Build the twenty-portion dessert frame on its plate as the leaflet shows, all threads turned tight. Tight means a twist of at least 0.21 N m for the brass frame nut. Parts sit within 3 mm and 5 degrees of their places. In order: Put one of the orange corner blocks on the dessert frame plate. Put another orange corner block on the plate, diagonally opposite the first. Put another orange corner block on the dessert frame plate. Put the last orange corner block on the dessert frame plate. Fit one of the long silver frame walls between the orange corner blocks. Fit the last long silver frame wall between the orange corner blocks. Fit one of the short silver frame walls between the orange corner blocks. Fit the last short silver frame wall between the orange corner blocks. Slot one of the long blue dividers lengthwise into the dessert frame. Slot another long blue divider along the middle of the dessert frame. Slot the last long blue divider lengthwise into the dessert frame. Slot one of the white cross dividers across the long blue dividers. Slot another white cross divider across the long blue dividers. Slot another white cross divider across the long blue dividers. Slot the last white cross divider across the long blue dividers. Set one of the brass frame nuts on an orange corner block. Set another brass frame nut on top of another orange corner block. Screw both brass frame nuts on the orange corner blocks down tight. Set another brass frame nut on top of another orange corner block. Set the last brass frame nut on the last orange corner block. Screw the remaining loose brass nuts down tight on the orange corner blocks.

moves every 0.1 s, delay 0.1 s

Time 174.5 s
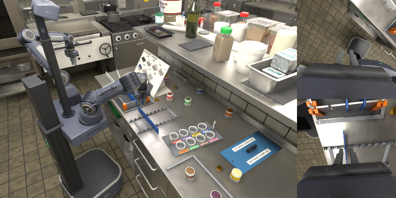C536 R489732540500600500586500550021e473638472 L341696642500600500588500453018e298615580

R518499464500500500500
R515499470
R511499479
R506500486
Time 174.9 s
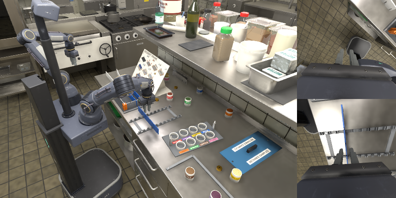C536 R496732527500600500586500550021e467636465 L341696642500600500588500453018e298615580

R502500492
hold
hold
hold
hold
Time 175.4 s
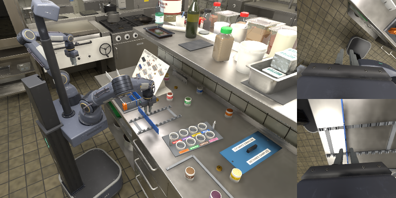C536 R497732525500600500586500550021e466636464 L341696642500600500588500453018e297615580

hold
hold
R499500501
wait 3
R499508500
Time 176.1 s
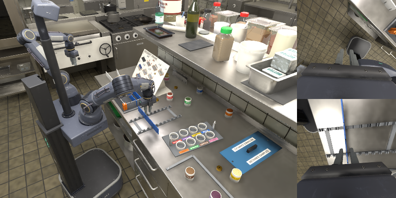C536 R497732525500600500587500550021e466636464 L341696642500600500588500453018e297615580

R498517500
R498523500
R499524499
R499520499e511514499
